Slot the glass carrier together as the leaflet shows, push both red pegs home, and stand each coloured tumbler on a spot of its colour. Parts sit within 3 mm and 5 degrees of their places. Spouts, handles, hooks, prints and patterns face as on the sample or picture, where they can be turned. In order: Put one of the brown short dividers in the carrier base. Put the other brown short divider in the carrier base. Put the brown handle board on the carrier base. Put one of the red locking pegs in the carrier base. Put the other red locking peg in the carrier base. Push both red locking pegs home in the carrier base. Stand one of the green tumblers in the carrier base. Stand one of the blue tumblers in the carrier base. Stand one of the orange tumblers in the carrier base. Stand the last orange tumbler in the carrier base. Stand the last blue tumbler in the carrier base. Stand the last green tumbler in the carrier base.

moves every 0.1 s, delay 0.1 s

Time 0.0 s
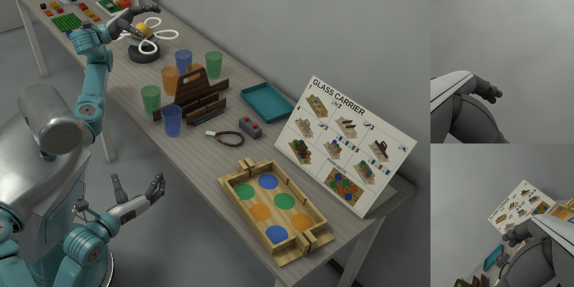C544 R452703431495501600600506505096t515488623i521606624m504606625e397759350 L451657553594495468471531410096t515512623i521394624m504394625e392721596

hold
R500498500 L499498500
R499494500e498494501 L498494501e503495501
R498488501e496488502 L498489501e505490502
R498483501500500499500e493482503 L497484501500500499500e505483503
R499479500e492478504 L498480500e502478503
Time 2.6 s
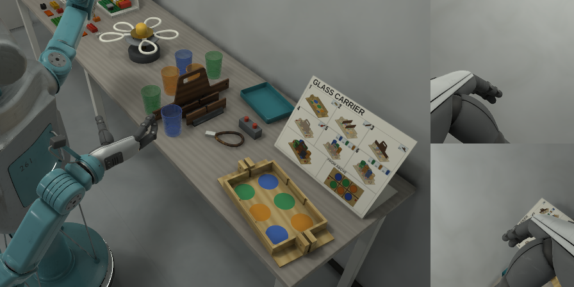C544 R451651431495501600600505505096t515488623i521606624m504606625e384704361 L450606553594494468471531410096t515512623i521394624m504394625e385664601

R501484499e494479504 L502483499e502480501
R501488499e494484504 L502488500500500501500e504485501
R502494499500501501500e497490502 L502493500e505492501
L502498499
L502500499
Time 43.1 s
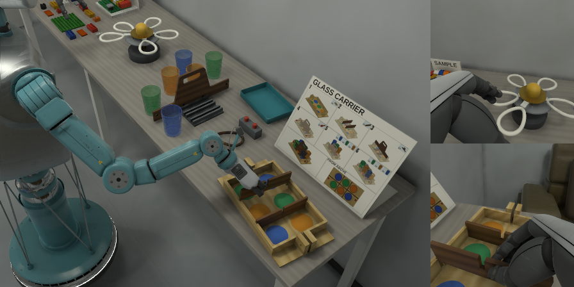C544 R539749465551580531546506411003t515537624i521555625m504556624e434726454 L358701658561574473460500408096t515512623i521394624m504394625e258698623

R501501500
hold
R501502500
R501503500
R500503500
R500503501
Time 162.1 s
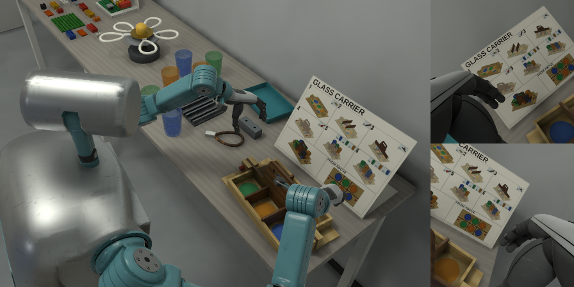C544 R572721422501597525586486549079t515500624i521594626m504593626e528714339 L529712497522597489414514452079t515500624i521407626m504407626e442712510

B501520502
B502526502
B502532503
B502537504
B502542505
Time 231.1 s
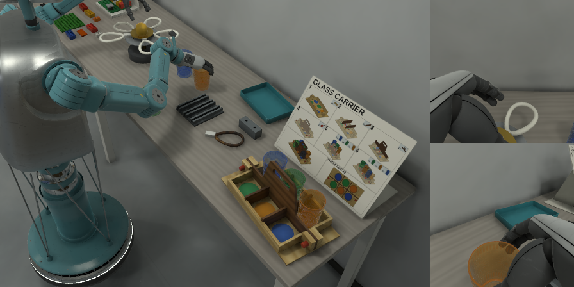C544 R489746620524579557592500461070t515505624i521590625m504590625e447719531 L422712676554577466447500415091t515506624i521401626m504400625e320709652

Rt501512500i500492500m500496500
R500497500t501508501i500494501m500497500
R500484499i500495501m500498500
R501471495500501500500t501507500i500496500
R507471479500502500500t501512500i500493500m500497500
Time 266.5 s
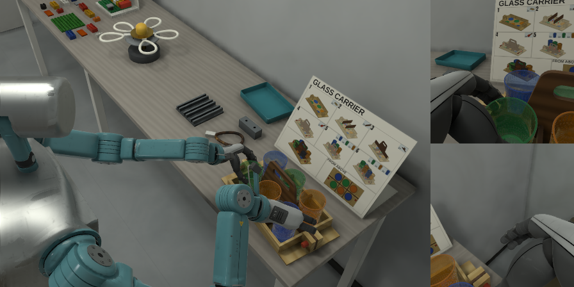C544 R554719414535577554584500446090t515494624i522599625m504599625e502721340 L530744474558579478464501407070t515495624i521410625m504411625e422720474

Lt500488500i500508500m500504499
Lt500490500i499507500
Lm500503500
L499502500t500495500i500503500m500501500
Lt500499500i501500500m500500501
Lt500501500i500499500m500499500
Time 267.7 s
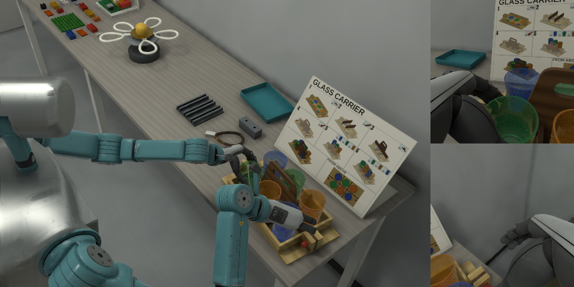C544 R554719414535577554584500446090t515494624i522599625m504599625e502721340 L530744474557579478464500407085t516503624i521402625m504404625e422720474

hold
L500499500t499500500
L500497500
L500495500
L500493500
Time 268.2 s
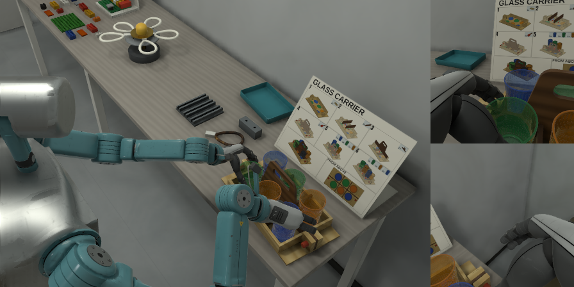C544 R554719414535577554584500446090t515494624i522599625m504599625e502721340 L530743474558579478464500407090t515506624i521401625m504401625e422720474

L500494500
hold
hold
hold
L500487500e503494505
L500474500e505489507
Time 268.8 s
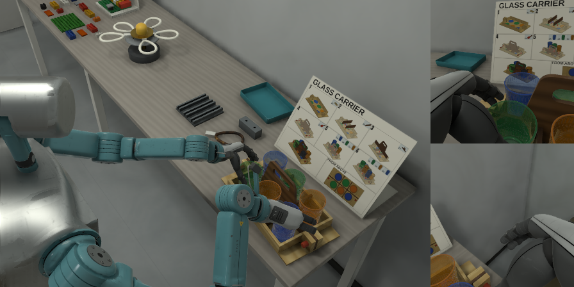C544 R554720414535577554584500446090t515494624i522599625m504599625e502721340 L530740474558579478464500407090t515506624i521401625m504401625e423719475

L500464501e507485507
L500460501e509483506
L500455500
L500453500e511475508
L500453500e511469511
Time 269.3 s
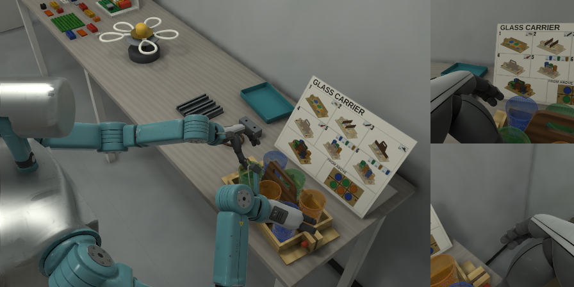C544 R554719414535577554584500446090t515494624i522599625m504599625e502721340 L530718474558579478464500407090t515506624i521401625m504401625e427709478

L500455500e510471508
L500464500e509478503
L501474500
L500486500
L500495500
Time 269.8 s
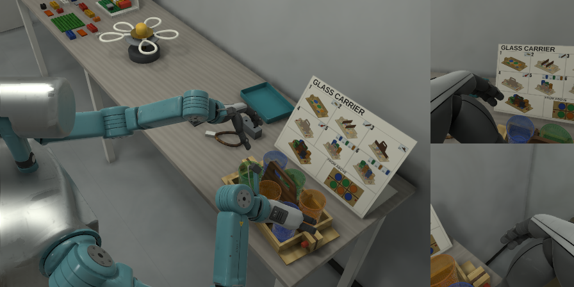C544 R554719414535577554584500446090t515494624i522599625m504599625e502721340 L530702474557579478464500407090t515506624i521401625m504401625e431699481

hold
hold
hold
hold
hold
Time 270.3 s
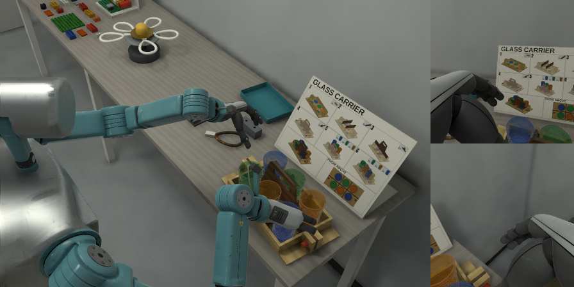C544 R554719414535577554584500446090t515494624i522599625m504599625e502721340 L530702474558579478464500407090t515506624i521401625m504401625e431699480

hold
hold
hold
hold
hold
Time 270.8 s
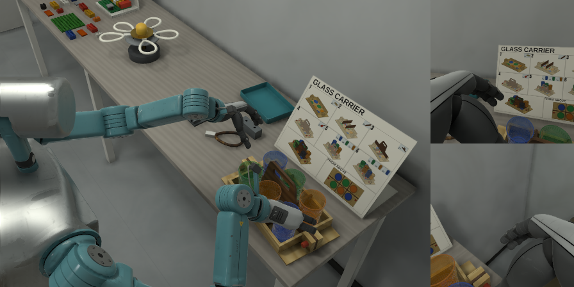C544 R554719414535577554584500446090t515494624i522599625m504599625e502721340 L530702474558579478464500407090t515506624i521401625m504401625e431699480

done
